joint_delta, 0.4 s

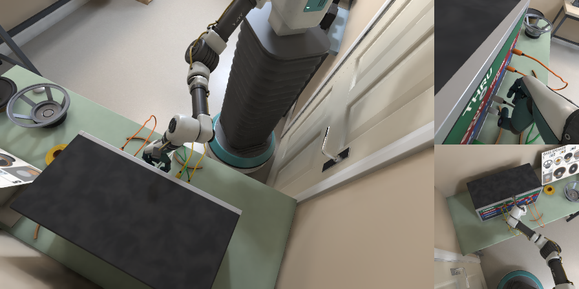R joints 13 46 72 15 -87 131, 395 -664 912, 43 -9 -90, -67 -70 -25, 13, tips 17 27 106, 17 67 108, 7 44 74, -10 40 66, -21 39 60. Torso joints 427. Base. Camera 685 -635 1632, -40 25 -88, 32 94 12

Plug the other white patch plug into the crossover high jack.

R439540597514438509503t500497500i500503500m500500500r500500500l500500500 B500500500
